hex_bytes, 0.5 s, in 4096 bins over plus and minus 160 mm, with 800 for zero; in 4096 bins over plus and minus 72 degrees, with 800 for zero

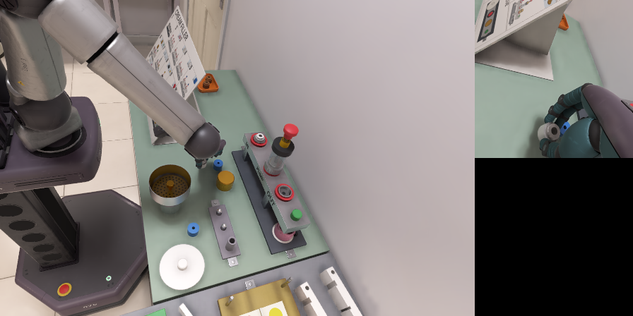R 12 611 496, 0 100 0, 20 0 98, 19, tips 16 29 124, 24 63 125, 5 64 126, -10 40 59, -21 40 53. Base. Camera 1476, 15 75 64, 98 -19 0

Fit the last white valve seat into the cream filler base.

34F59B5A47FF8089D6F358008008008008008008008008007FA80A7F47FC80A7F4800800800
